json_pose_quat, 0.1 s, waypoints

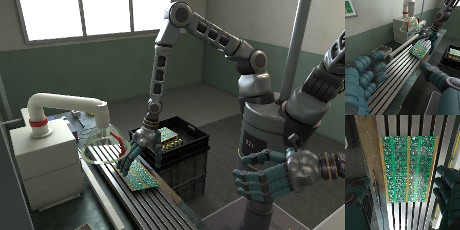R 654 -329 869, 27 0 -96, 96 1 27, 194, tips 0 -113 232, 37 109 235, 0 109 235, -37 111 235. L 529 252 1164, 55 -76 -34, -81 -58 0, 99, tips 0 65 232, 37 -62 234, 0 -63 234, -37 -62 234. Camera 1162 730 1749, -50 -75 -44, -83 55 1
{"right": {"position": [0.654, -0.329, 0.869], "rotation": [0.099, 0.699, 0.702, 0.096], "gripper": 0.194, "thumb": [0.000, -0.113, 0.232], "index": [0.037, 0.109, 0.235], "middle": [0.000, 0.109, 0.235], "ring": [-0.037, 0.111, 0.235]}, "left": {"position": [0.529, 0.252, 1.164], "rotation": [0.263, 0.730, -0.373, 0.509], "gripper": 0.099, "thumb": [0.000, 0.065, 0.232], "index": [0.037, -0.062, 0.234], "middle": [0.000, -0.063, 0.234], "ring": [-0.037, -0.062, 0.234]}}

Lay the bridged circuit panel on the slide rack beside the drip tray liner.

{"right": {"position": [0.568, -0.332, 0.909], "rotation": [0.094, 0.700, 0.702, 0.094], "gripper": 0.198, "thumb": [0.000, -0.113, 0.233], "index": [0.037, 0.112, 0.235], "middle": [0.000, 0.112, 0.234], "ring": [-0.037, 0.112, 0.235]}, "left": {"position": [0.530, 0.253, 1.164], "rotation": [0.261, 0.731, -0.375, 0.508], "gripper": 0.100, "thumb": [0.000, 0.066, 0.232], "index": [0.037, -0.063, 0.234], "ring": [-0.037, -0.063, 0.234]}}
